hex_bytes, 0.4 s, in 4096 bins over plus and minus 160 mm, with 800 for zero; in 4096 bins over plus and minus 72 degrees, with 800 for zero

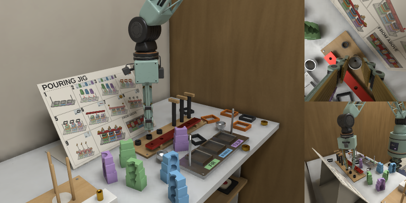R -26 373 852, 0 100 -1, -2 1 100, 38. Camera 456, -1 32 95, 100 3 0

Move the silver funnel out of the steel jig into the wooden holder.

80380384C800800800CFE
